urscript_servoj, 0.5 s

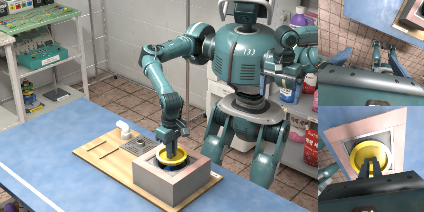R joints 98 5 -105 60 -76 82 -29, 549 -6 139, 0 0 -100, 99 -13 0, 11. L joints -5 128 33 120 -45 90 -137, 314 274 352, 0 0 -100, 0 -100 0, 110. Torso joints 412. Base. Camera 1670 795 1090, -70 -53 -48, -59 80 -2
servoj([1.7115, 0.0795, -1.8309, 1.0551, -1.3232, 1.4310, -0.4995]) # right
rq_move(229) # right
servoj([-0.0840, 2.2319, 0.5704, 2.0869, -0.7861, 1.5766, -2.3967]) # left
rq_move(0) # left
set_torso([0.412])
set_base([0.000, 0.000, 0.0000])

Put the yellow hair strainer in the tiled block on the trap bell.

servoj([1.6799, 0.0796, -1.8451, 1.0570, -1.3419, 1.3998, -0.4965]) # right
rq_move(255) # right
